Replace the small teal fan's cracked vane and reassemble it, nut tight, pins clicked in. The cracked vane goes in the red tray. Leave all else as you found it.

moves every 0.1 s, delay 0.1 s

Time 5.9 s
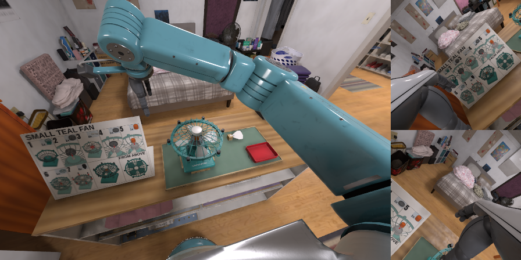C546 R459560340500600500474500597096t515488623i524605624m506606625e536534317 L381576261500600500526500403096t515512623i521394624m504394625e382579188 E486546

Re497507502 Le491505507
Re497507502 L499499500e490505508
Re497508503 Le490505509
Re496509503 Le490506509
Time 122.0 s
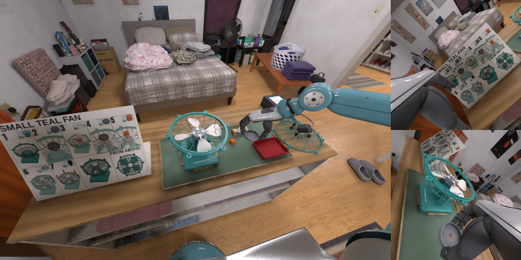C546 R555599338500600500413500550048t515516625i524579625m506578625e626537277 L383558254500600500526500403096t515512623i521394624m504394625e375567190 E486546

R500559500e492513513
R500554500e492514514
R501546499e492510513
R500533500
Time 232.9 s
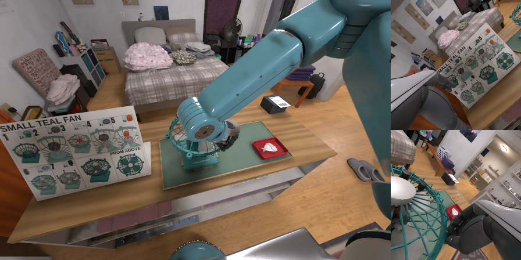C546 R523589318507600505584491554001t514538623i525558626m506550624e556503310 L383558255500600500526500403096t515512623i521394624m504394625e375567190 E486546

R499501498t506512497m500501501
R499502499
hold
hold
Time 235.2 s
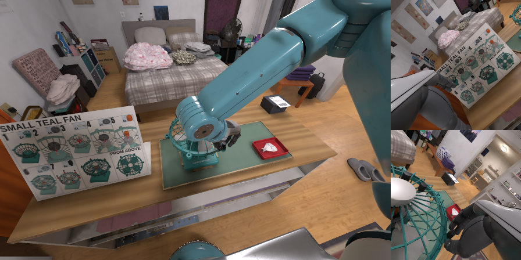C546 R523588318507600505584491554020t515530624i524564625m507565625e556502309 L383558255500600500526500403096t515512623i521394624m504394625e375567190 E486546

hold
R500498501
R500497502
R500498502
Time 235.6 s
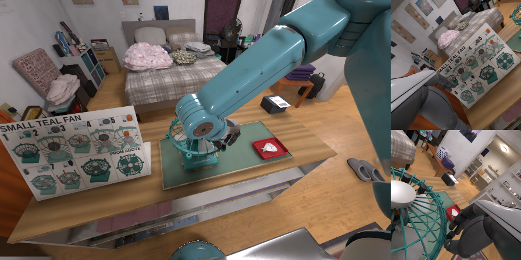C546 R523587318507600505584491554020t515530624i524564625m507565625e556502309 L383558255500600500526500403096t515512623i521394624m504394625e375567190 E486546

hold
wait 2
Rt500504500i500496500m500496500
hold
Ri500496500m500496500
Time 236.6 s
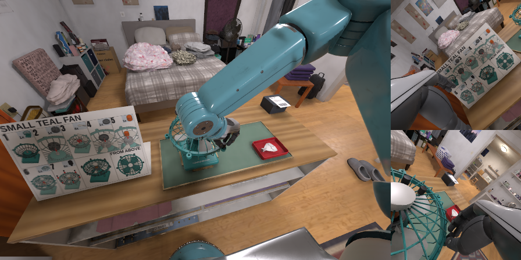C546 R523587319507600505584491554009t515535624i524559625m507559625e557502309 L383558255500600500526500403096t515512623i521394624m504394625e375567190 E486546

Rt500503499i499499499m500499499
Rt501510497i499498498m499498498
Rt502516495i499496498m499496498
R500500499i499494498m499495498
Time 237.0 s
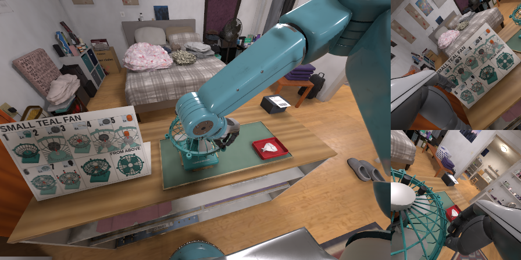C546 R523587319507600505584491554007t515535624i524557625m507557625e557502309 L383558255500600500526500403096t515512623i521394624m504394625e375567190 E486546

R500499498m500494498
R500500498t501512496i498492497m500493497
R500501499
R500502500
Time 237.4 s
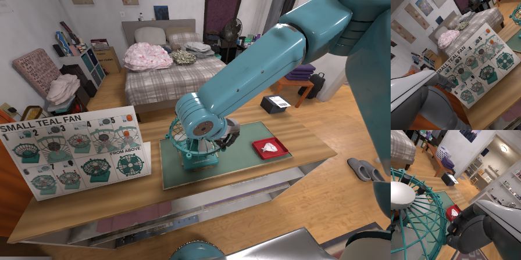C546 R523587318507600505584491554005t516537624i524557625m506557625e556502309 L383558255500600500526500403096t515512623i521394624m504394625e375567190 E486546

R500503500
hold
hold
hold
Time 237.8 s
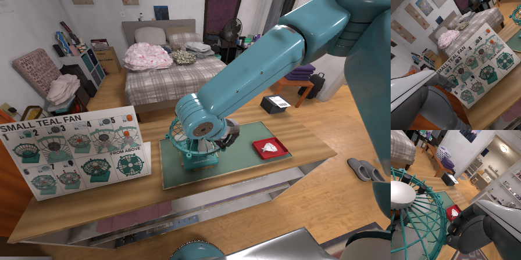C546 R523587318507600505584491554005t516537624i524557625m506557625e556502309 L383558255500600500526500403096t515512623i521394624m504394625e375567190 E486546

R501501499
R501500498
hold
R500502499
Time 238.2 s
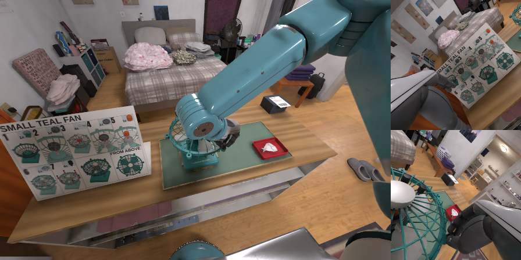C546 R523587318507600505584491554005t516537624i524556625m506557625e556502309 L383558255500600500526500403096t515512623i521394624m504394625e375567190 E486546

R500503500t500513495
R500503500
R501503500
Re498498499
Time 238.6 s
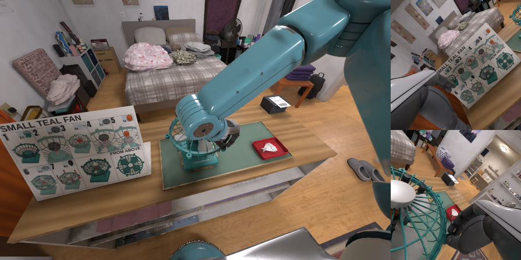C546 R523588318507600506584491554004t515538623i524556625m506557625e556502309 L383558255500600500526500403096t515512623i521394624m504394625e375567190 E486546

hold
hold
hold
R500502500
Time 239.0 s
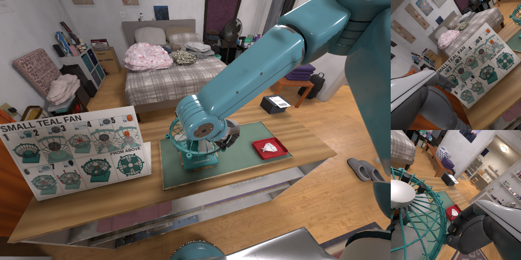C546 R523588318507600506584491554004t515537623i524556625m506557625e556502309 L383558255500600500526500403096t515512623i521394624m504394625e375567190 E486546

hold
R500504500
R500505500
R500506500
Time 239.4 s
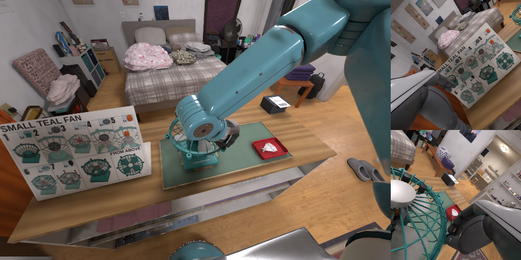C546 R523588318507600506584491554004t515538623i524556625m506557625e556502309 L383558255500600500526500403096t515512623i521394624m504394625e375567190 E486546

R500506500
R500507500499500500500t499512496
R500506500
hold
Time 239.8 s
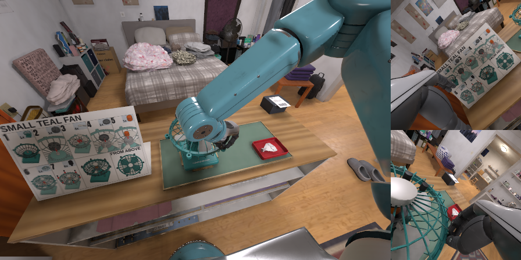C546 R523589318508600505584491554004t515537623i524556625m506557624e555503309 L383558255500600500526500403096t515512623i521394624m504394625e375567190 E486546

hold
R500502500
R500501500
hold
hold
R500500500
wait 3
Rt500508497i499496499m500496498
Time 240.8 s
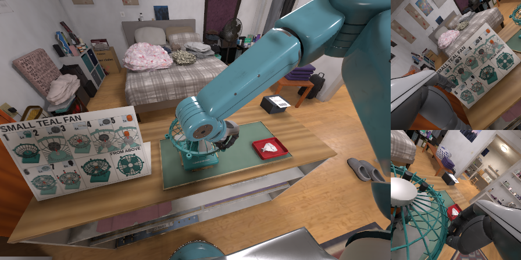C546 R523589318507600505584491554006t515536624i524557625m506558625e555503309 L383558255500600500526500403096t515512623i521394624m504394625e375567190 E486546

Rt500501500i500499500m500499500
Rt500499500i500501500m500501500
Rt500498500i500501500m500501500
Rt500498500i500502500m500502500
Rt500498500i500503500m500503500
Rt500497500i500504500m500504500
hold
Rt500497500i500503500
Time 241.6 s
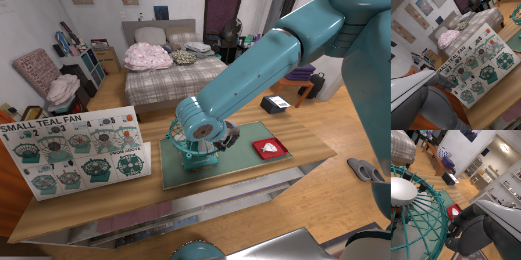C546 R523589318507600505584491554013t515533624i524561625m506562625e555503309 L383558255500600500526500403096t515512623i521394624m504394625e375567190 E486546

Ri500502500m500502500
R500497500t500498500i500502500
R500488500
R500478500
R501469500
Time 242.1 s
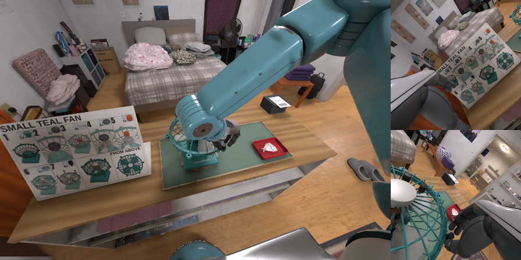C546 R523587318507600505584491554019t515530624i524564625m506564625e556501309 L383558255500600500526500403096t515512623i521394624m504394625e375567190 E486546

R499469501
R495477505500499500500
R488487512499497499500
R479494520499495499500
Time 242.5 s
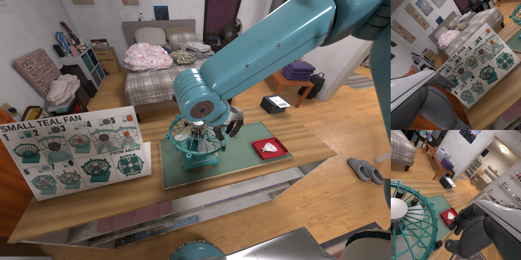C546 R522575319507600505583491555019t515530624i524564625m506564625e560496305 L383558255500600500526500403096t515512623i521394624m504394625e375567190 E486546

R469499528499493499500
R462500535499491499500
R459500539499489499500e466512504
R458501540499489499500e466512502
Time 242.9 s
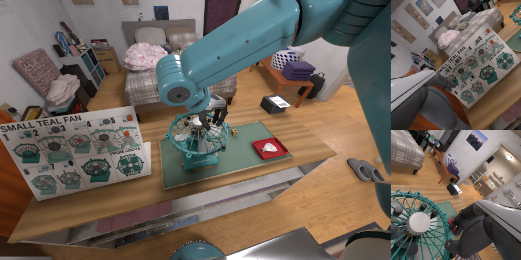C546 R510574330509600504578491562019t515530624i524564625m506564625e552499307 L383558255500600500526500403096t515512623i521394624m504394625e375567190 E486546

R461501536499490499500
R470501529500492499500
R479503520501495500500
R489509511501497500500
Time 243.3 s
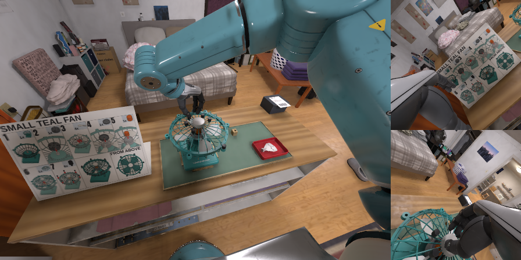C546 R494574344511599502568491572019t515530624i524564625m506564625e539504307 L383558255500600500526500403096t515512623i521394624m504394625e375567190 E486546

R495514505
R499515502
R500512500
R500507499
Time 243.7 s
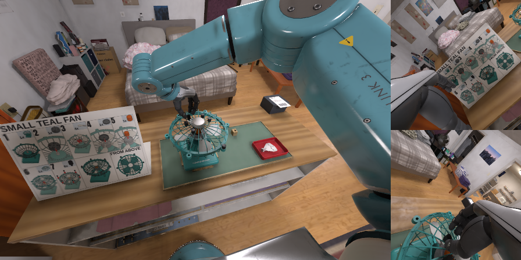C546 R491579348511599503566490574019t515530624i524564625m506564625e535509308 L383558255500600500526500403096t515512623i521394624m504394625e375567190 E486546

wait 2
Ri500499500m500499500
R500500500t501504500i500496500m500496500
hold
R500501500i500496500m500496500
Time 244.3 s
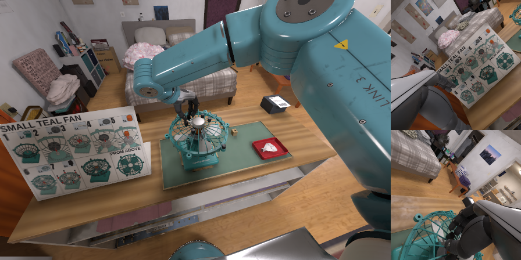C546 R491580347511599504566490574017t515531624i524563625m506563625e535509309 L383558255500600500526500403096t515512623i521394624m504394625e375567190 E486546

Rt500502500i500496500m500496500
Rt500502500i500496500m500496500
Ri500495500m500496500
Rt500498500i500495500m500495500
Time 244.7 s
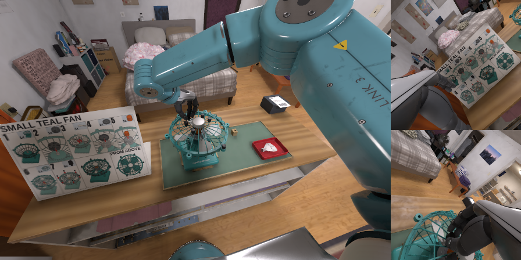C546 R491581347511599504566490574009t515534624i524558625m506558625e535510309 L383558255500600500526500403096t515512623i521394624m504394625e375567190 E486546

Rt500501500i499499500m500499500
Rt501508498i499498499m500498498
Rt501515496i498497498m500496497
Rt501515495i498494497m500495497
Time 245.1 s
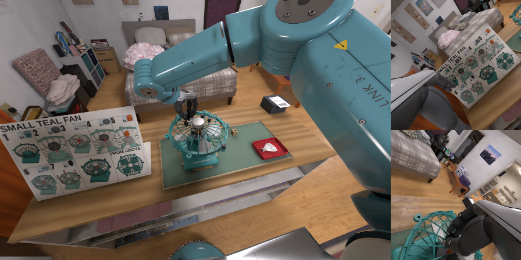C546 R491581347511599504566490574007t515534624i524556626m506556625e535510309 L383558255500600500526500403096t515512623i521394624m504394625e375567190 E486546

R500499500t501514495i498493497m499493497
R500495500i499492497
R500490500
R498489503500499501500m500493497
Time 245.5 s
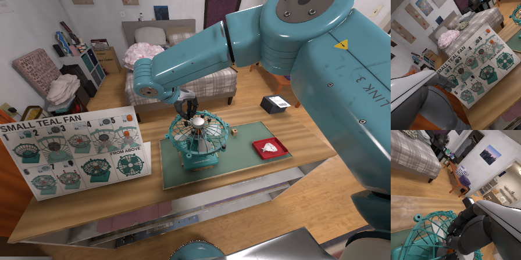C546 R491580347511599504566490574005t516537623i524556625m506556625e535509309 L383558255500600500526500403096t515512623i521394624m504394625e375567190 E486546

R495492506500498501500
R488496515501495501500
R480499524501493502500
R477500527502492503500e489518504
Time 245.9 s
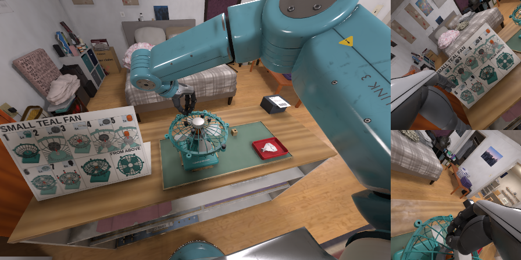C546 R489576350509599505564490576004t516537623i525556625m506556625e534509308 L383558255500600500526500403096t515512623i521394624m504394625e375567190 E486546

R478501526502492503500e492523506
R484508519502493502500e494525507 Le500500499
R491516512501496501500e497525507
R496519506e500522506
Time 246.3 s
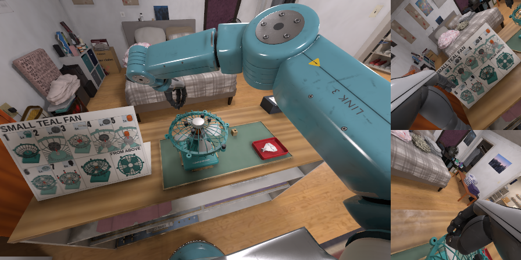C546 R480578361506600507556491583004t516537623i525556625m506556625e530518310 L383558255500600500526500403096t515512623i521394624m504394625e375567190 E486546

R499519502e502519505
R500513500e504512503
hold
hold
